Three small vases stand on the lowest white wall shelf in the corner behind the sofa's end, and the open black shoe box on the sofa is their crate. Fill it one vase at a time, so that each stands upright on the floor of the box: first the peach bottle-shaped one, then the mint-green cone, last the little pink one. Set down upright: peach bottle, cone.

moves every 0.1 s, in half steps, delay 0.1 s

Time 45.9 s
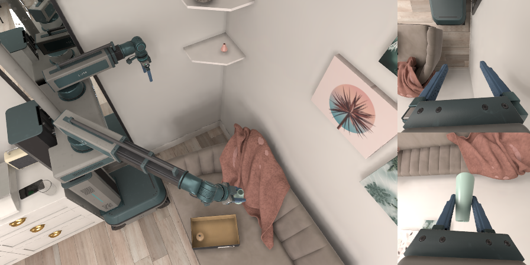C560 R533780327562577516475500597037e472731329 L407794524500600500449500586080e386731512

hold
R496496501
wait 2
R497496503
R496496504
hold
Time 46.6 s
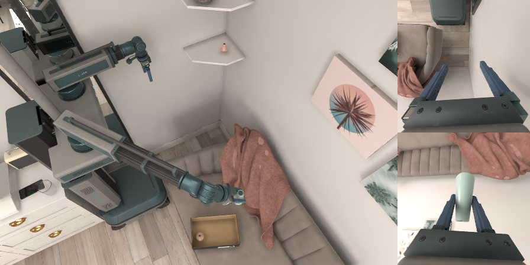C560 R533780327562577516476499597037e472731329 L407794524500600500449500586080e386731512

hold
hold
R497498500 L497500500
R497502500 L497506500
R497508500e499514501 L497512503e500514500
R496516501e499520501 L497518503e501520501
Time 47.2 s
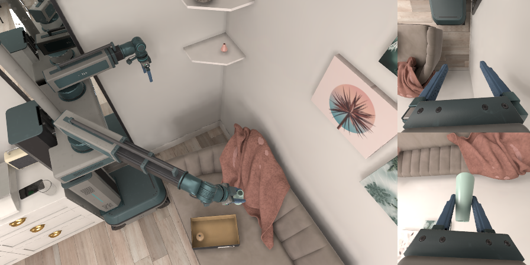C560 R533781327562576516476499597037e472733329 L407795524500600500449500586080e386733512

R496522501e499526501 L497524500e500526500
R499530501e500534500 L497532500e500534500
R499536501e500540500 L497538500e500540500
R497542500e501544501 L499544501e501544501
R496546501e501544501 L499548501e501544501
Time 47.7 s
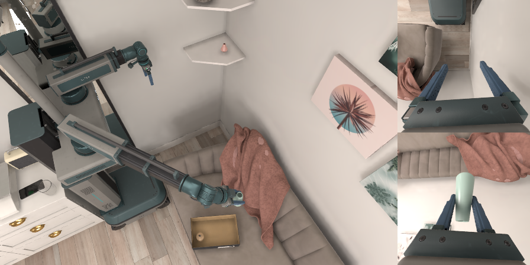C560 R533789328562577516476499597037e472739329 L407803524500600500449500586080e385739512

R497552500e504544502 L497554500e500544500
R497552500e507544502 L496556501e500544500
R497550500e504544502 L496556501e500544500
R496548501e501544501 L499556501e501544501
R497548503e500546503 L499556501e503546500
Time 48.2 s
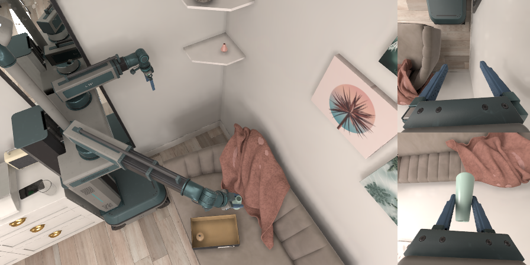C560 R533803327561578516476499597037e472754329 L407817524500600500449500586080e385754512

R497548503e501544501 L497556500e500544500
R497548500e501544501 L497556500e500544500
R497548500e500546500 L497556500e500546500
R497548500e500544500 L499556501e501544501
R497548500e501544501 L499556501e500544500
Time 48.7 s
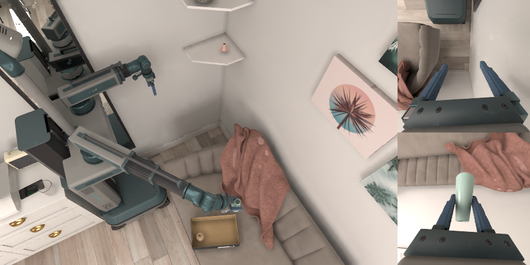C560 R533816328561578516476499597037e472767329 L407830524500600500449500586080e386767512

R497548500e501544501 L499556501e500544500
R497550500e501546501 L497558500e500546500
R497550500e501544501 L497558500e500544500
R497548503e499544501 L497556500e500544500
R497548503e499544501 L497556503e500544500
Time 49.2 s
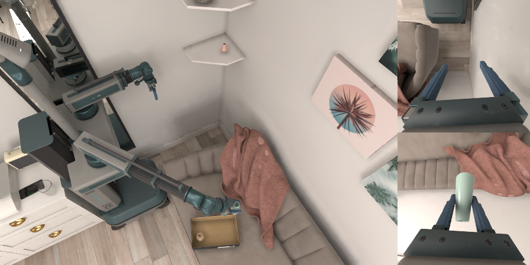C560 R533827327561578516476499597037e473777329 L407841524500600500449500586080e386777512

R497548500e500544500 L497558503e500544500
R497548500e500544500 L497558500e500544500
R497550500e501544501 L497558500e500544500
R497546500e500544500 L497554500e500544500
R499550501e501546501 L499558501e500546500
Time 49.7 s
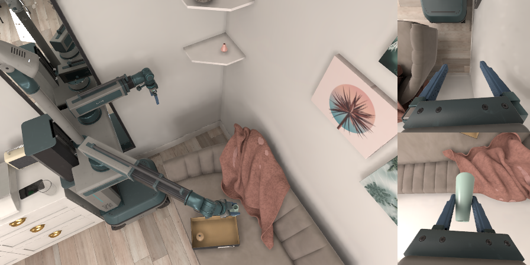C560 R533840327561578516476499597037e472789329 L407853524500600500449500586080e385789512

R497550500e501546501 L499558501e501546499
R499548501e501546501 L499558501e500546500
R497546500e499544501 L497556500e500544500
R497548500e500544500 L497556500e500544500
R497550500e501544501 L497558500e500544500
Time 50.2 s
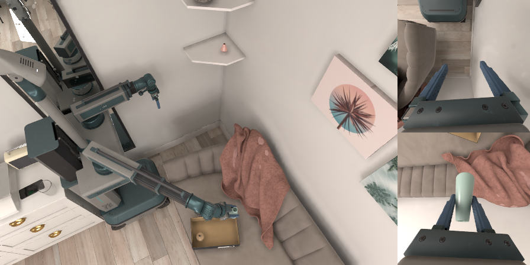C560 R533852327561578516476499597037e472802329 L407866524500600500449500586080e386802512

R497550500e501546501 L499558501e500546500
R499546501e499544501 L499556501e500544500
R499546501e499544501 L499556501e500544500
R497546500e499546501 L497556500e500546500
R497550500e500544500 L497556500e500544500
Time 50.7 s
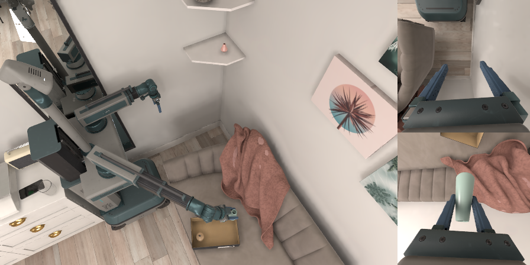C560 R533866328561578516476499597037e472817329 L407880524500600500449500586080e386817512

R497548500e501544501 L497556500e500544500
R499544501e499544501 L499552501e500544500
R497538503e494544500 L499546501e503544500
R497530500e494540500 L499538501e500540500
R497522500e497528500 L497526500e500528500
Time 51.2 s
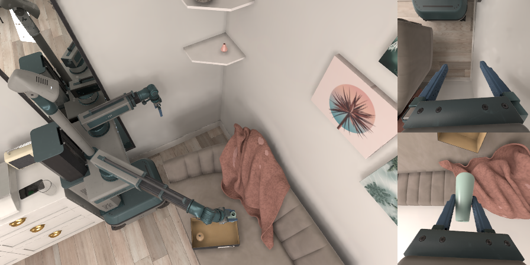C560 R533876328562577516476499597037e472827329 L407891524500600500449500586080e385827512

R497512500e500516500 L497514500e500516500
R497506500e500510500 L497508500e501510499
L500502500
hold
hold
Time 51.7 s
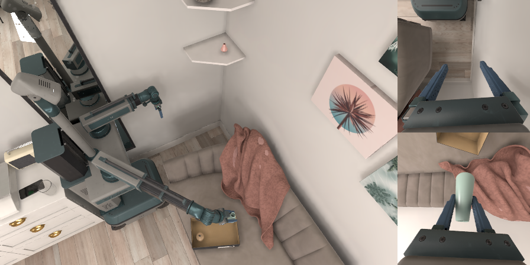C560 R533880327562576516476499597037e471831329 L407894524500600500449500586080e386831512

hold
R499496501
R499500501 L497502500
R499508501e499512501 L497510500e500512500
R497518500e499522501 L499520501e500522500
R497526500e499530501 L499528501e501530501
R497534500e500538500 L499536501e500538500
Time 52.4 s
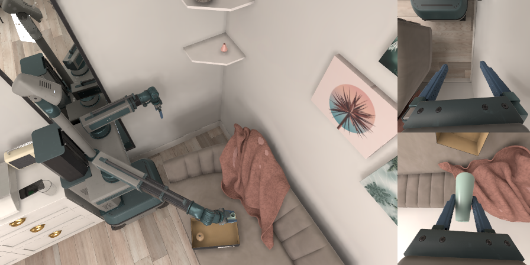C560 R533882328562577516476499597037e472834329 L407896524500600500449500586080e386834512

R499540501e501542501 L499544501e500542500
R499548501e504546502 L499550501e500546500
R499554501e507546502 L497556500e500546500
R497554500e507546502 L497558500e500546500
R497548500e503544500 L499554501e500544500
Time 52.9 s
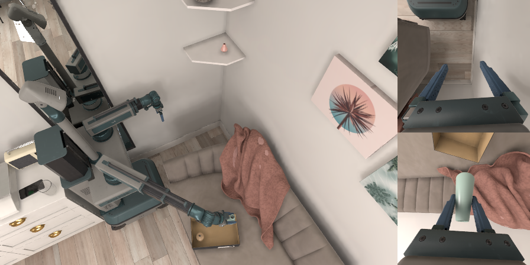C560 R533895328561578516476499597037e472848329 L407909524500600500449500586080e385848512

R497548500e500544500 L499556501e501544501
R499548501e500546500 L497556500e500546500
R499550501e503544500 L499558499e500544500
R499550501e501546501 L500558500e501546499
R499550499e500546500 L499558501e501546501
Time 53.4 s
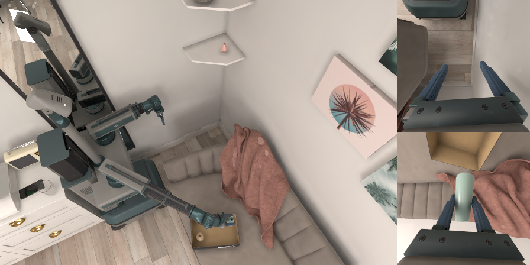C560 R533908328561578516476499597037e472860329 L407922524500600500449500586080e386860512

R499548499e500544500 L499558501e500544500
R497550500e500544500 L497558500e500544500
R499546501e499544501 L500554500e500544500
R499546501e499544501 L499556501e500544500
R497546500e500544500 L499556501e500544500
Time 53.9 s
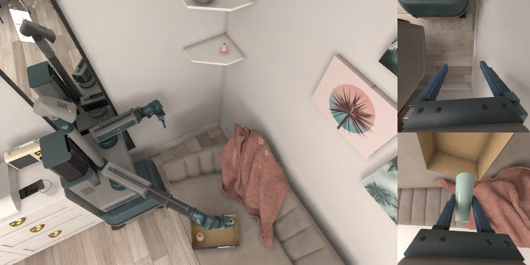C560 R533919328561578516476499597037e472870329 L407933524500600500449500586080e386870512

R497548500e500546500 L497556500e500546500
R499548501e501544501 L499554499e500544500
R499550501e503544500 L500558500e500544500
R497548500e501544501 L499556501e501544501
R499546499e500544500 L499556501e500544500
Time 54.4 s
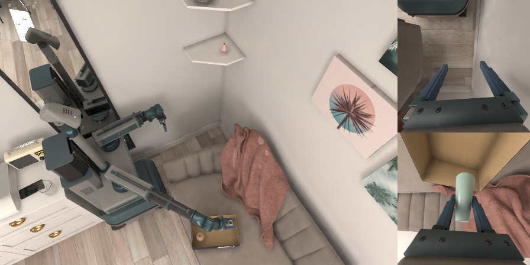C560 R533933328561578516476499597037e472885329 L407947524500600500449500586080e386885512

R500548500e500546500 L497556500e500546500
R499548501e501544501 L500556500e500544500
R499550501e501544501 L500556500e500544500
R497548500e500544500 L499556501e500544500
R497546500e500544500 L497554500e500544500
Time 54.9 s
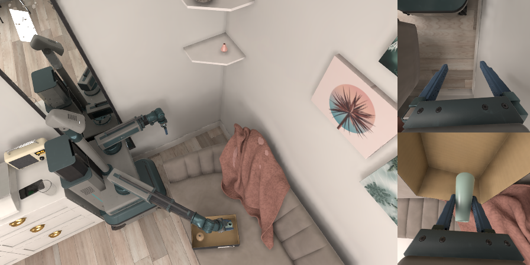C560 R533945328561578516476499597037e472898329 L407959524500600500449500586080e386898512

R497546500e500544500 L497556500e500544500
R500544500e500546500 L500552500e500546500
R500538500e497544500 L500546500e501544501
R500530500e494538500 L500536500e500538500
R497520500e497526500 L499524501e500526500
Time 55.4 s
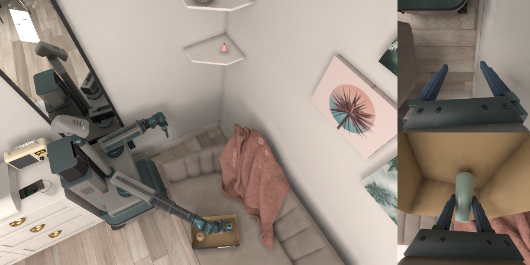C560 R533956328562577516476499597037e472908329 L407970524500600500449500586080e386908512

R497510500e499514501 L499512501e500514500
hold
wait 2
R500498500500500500518
hold
hold
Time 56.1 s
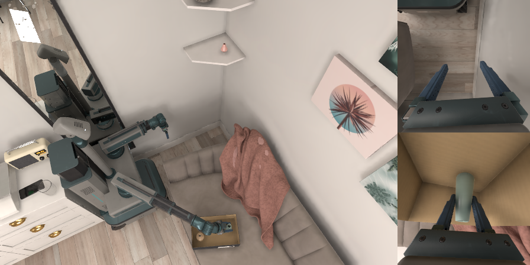C560 R533959328562576516476499597037e471911329 L407974524500600500449500586080e386911512

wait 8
R500496500
hold
hold
hold
hold
R500490500e500494500 L500492500e500494500
R500482500e500484500 L500482500e500484500
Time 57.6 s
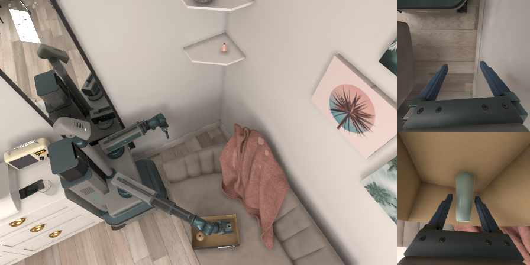C560 R533959328563576516476499597055e472911329 L407974524500600500449500586080e386911512

R499474501e500476500 L497474500e500476500
R497466500e499470501 L497468500e500470500
R497458500e499462501 L499460501e500462500
R500452500e500458500 L500452500e501458501
R500446500e497454500 L500448500e500454500
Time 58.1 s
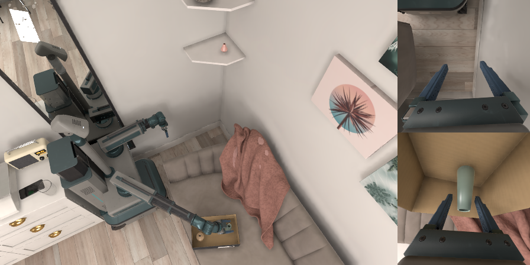C560 R533952327563576516476499597055e472902329 L407966524500600500449500586080e386902512

R499440501e494454500 L500440500e500454500
R497440500e492456500 L499440501e500456500
R499442501e496456498 L497440500e500456500
R500446500e500456500 L497442500e500456500
R500444500e500456500 L500440500e500456500
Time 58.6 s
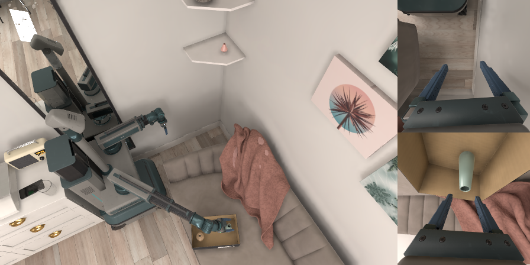C560 R533940327564575516476499597055e471892329 L407955524500600500449500586080e385892512

R499444501e499456501 L500440500e503456500
R499444501e499456501 L500440500e500456500
R499446501e500454500 L499440501e500454500
R500446500e500454500 L499440501e500454500
R497444500e497456500 L497440500e500456500
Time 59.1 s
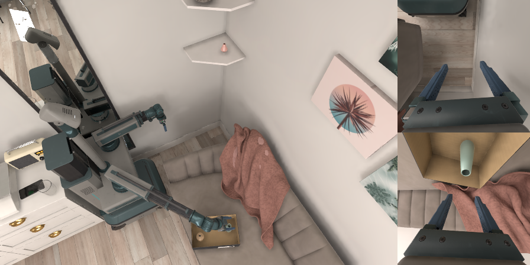C560 R533926328564575516476499597055e471877329 L407941524500600500449500586080e386877512

R497444500e497456500 L497440500e500456500
R497444500e497456500 L500440500e500456500
R500444500e500456500 L500440500e503456500
R500444500e500456500 L499438501e500456500
R499444501e500454500 L497438500e500454500
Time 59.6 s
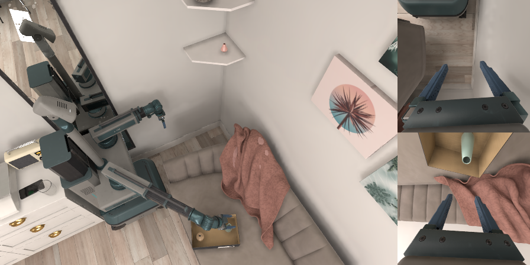C560 R533915327564575516476499597055e471867329 L407930524500600500449500586080e386867512

R499444501e499456501 L499438501e500456500
R499444501e500456500 L500440500e500456500
R500446500e500456500 L499440501e500456500
R497444500e500456500 L497438500e500456500
R497446500e500454500 L497440500e500454500
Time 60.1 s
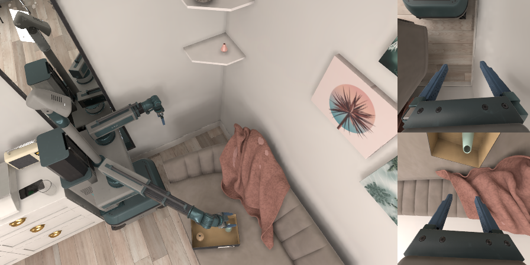C560 R533901327564575516476499597055e471852329 L407916524500600500449500586080e385852512

R497446500e500456500 L500442500e501456499
R500444500e500456500 L500440500e503456500
R499444501e499456501 L499440501e500456500
R499446501e499456501 L497440500e500456500
R499444501e499456501 L497440500e500456500
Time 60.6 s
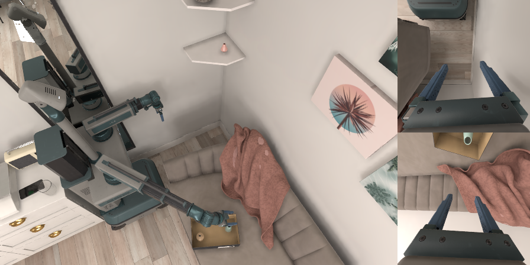C560 R533888327564575516476499597055e471840329 L407904524500600500449500586080e385840512

R500446500e500456500 L499440501e500456500
R497450500e503456500 L499446501e501456501
R497458500e507456502 L500454500e500456500
R499468501e504468502 L499466499e501468499
R500478500e503480500 L499478501e500480500
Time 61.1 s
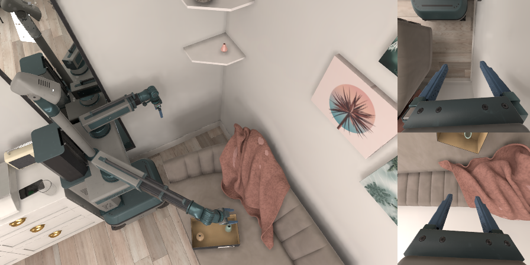C560 R533877328563576516476499597055e472828329 L407892524500600500449500586080e386828512

R497488500e500490500 L499488501e500490500
R497494500
hold
hold
R499496501
R499490501 L497492500
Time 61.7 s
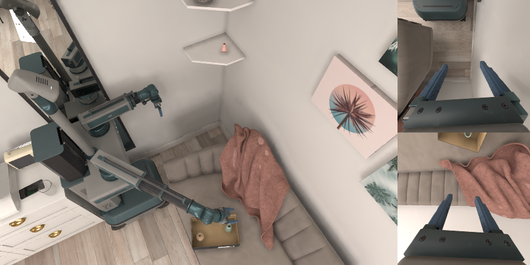C560 R533875328562577516476499597055e472827329 L407890524500600500449500586080e386827512

R497482500e500486500 L497484500e500486500
R499474499e500478500 L499476501e500478500
R499468499e500470500 L499468501e501470501
R499460501e501462501 L499460501e500462500
R499452501e499458501 L497454500e500458500
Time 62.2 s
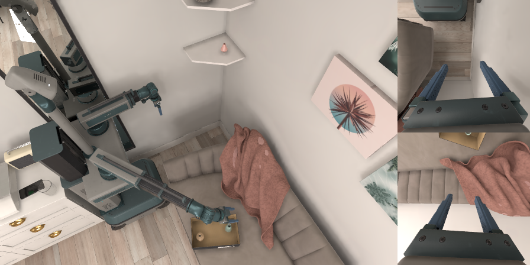C560 R533870327562576516476499597055e472823329 L407885524500600500449500586080e386823512

R499446501e497456500 L497448500e500456500
R497440500e493456498 L497442500e500456500
R497440500e493456498 L499440501e503456500
R497442500e497456500 L499440501e503456500
R499444501e499456501 L500438500e503456500
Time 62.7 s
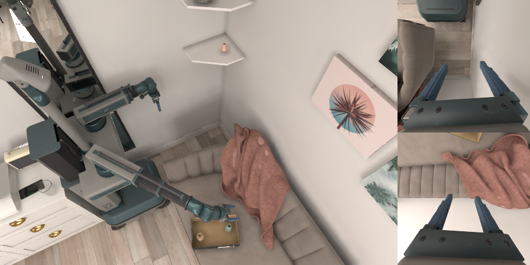C560 R533856327564575516476499597055e471808329 L407871524500600500449500586080e385808512

R499444501e499454501 L499440499e500454500
R499446501e500456500 L497440500e500456500
R499444501e499456501 L499438501e500456500
R499442501e497456500 L499438501e501456501
R497444500e497456500 L499438501e500456500
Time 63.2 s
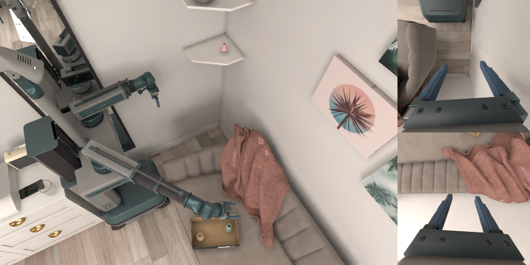C560 R533844328564575516476499597055e471798329 L407860524500600500449500586080e386798512

R497446500e500456500 L497442500e500456500
R497446500e500454500 L497440500e500454500
R499446501e500456500 L497440500e500456500
R499444501e499454501 L499440501e501454501
R499444501e499456501 L499440501e501456501
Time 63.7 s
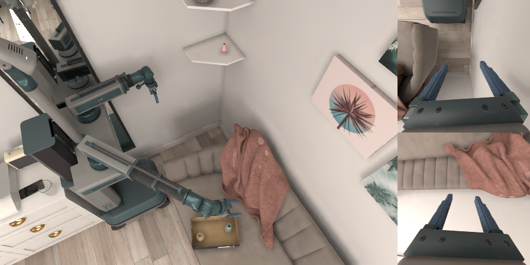C560 R533831327564575516476499597055e471783329 L407846524500600500449500586080e385783512

R497444500e499456501 L499440501e500456500
R497444500e499456501 L497440500e500456500
R497446500e500454500 L497440500e500454500
R499444501e499456501 L497438500e500456500
R499444501e499456501 L499440501e501456501
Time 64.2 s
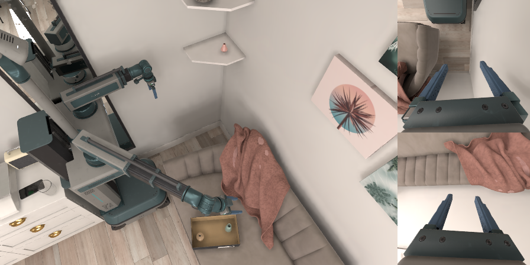C560 R533819327564575516476499597055e471773329 L407835524500600500449500586080e385773512

R499444501e499456501 L499438501e501456501
R497444500e499456501 L499440501e500456500
R497446500e499456501 L497440500e500456500
R497446500e499456501 L497440500e500456500
R499446501e500456500 L497440500e500456500
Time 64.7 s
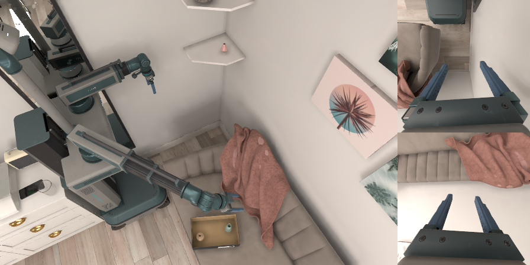C560 R533807327564575516476499597055e471761329 L407822524500600500449500586080e386761512

R499444501e499454501 L499440501e500454500
R497446500e499456501 L499440501e501456501
R497450500e501456501 L497446500e500456500
R497456500e506456503 L497452500e500456500
R499466501e504466502 L497464500e500466500
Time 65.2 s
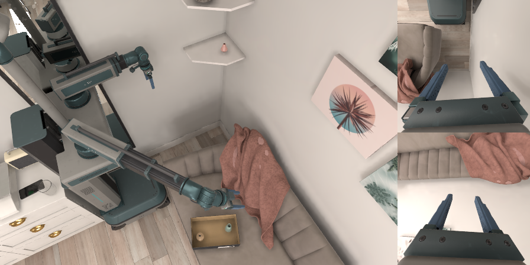C560 R533795327563576516476499597055e471748329 L407810524500600500449500586080e386748512

R499478501e501480501 L499478501e501480501
R497488500e499490501 L499488501e500490500
hold
hold
hold
R495496524499498499517
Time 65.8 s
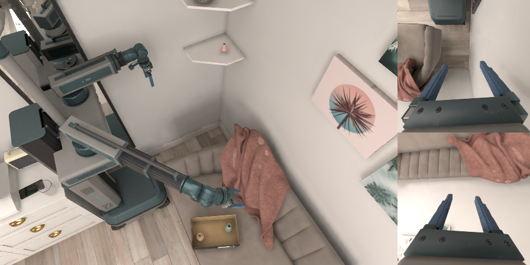C560 R533791327562577516476499597055e472743329 L407806524500600500449500586080e386743512

R493496551499496499500
R490496578499496499500
R488496593500494500500
R485496607500492500500
R486496614500492500500 L497498500
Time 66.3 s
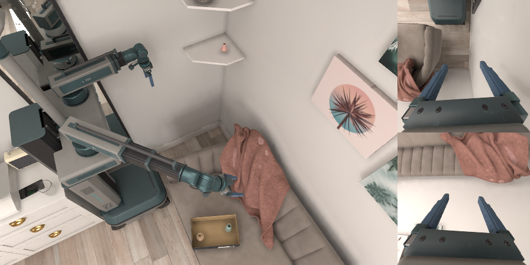C560 R532791348562576518471500596072e469743346 L407806524500600500449500586080e386743512

R488494616501492499500
R486494617501492499500
R486496614501492499500
R488496616500492500500
R488496616500492500500
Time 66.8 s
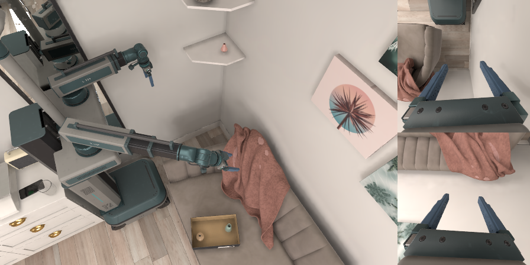C560 R529791376561576522465500594072e466743365 L407806524500600500449500586080e386743512

R486496614501492499500
R488494613501492499500
R486496614501490499500
R488496616500490500500
R488496616501492499500
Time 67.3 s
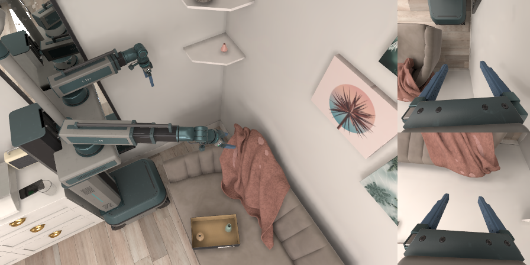C560 R527790406559576527458500591072e464743388 L407806524500600500449500586080e386743512

R486496614501492499500
R486496614501492499500
R488496616501492499500
R488496616501492499500
R488496616500492500500
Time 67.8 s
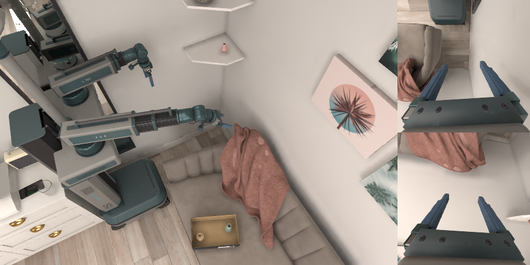C560 R524790437558575531452500588072e463743411 L407806524500600500449500586080e386743512

R489496614500492500500
R489496614501492499500
R489496614501492499500
R489496614501492499500
R488496616501490499500
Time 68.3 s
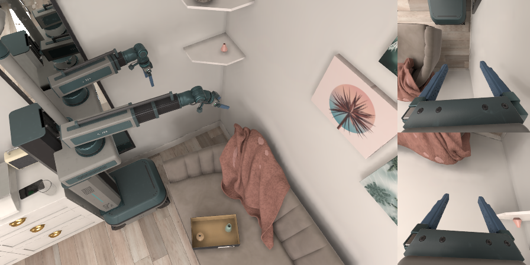C560 R522790468556575535446501584072e463743434 L407806524500600500449500586080e386743512

R489496614501490499500
R491496613501492499500
R491496613500492500500
R489496614500492500500
R491496613501492499500
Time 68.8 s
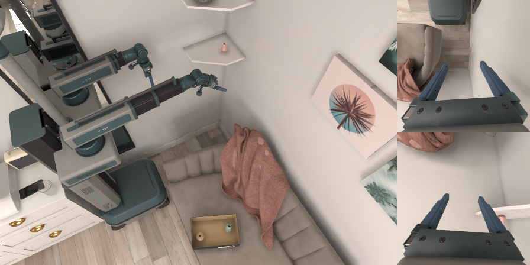C560 R520790499553575539440501580072e465743459 L407806524500600500449500586080e386743512

R492496614501492499500
R492496614503492500500
R492496612501492501500
R492496614500492500500
R495496614500492500500
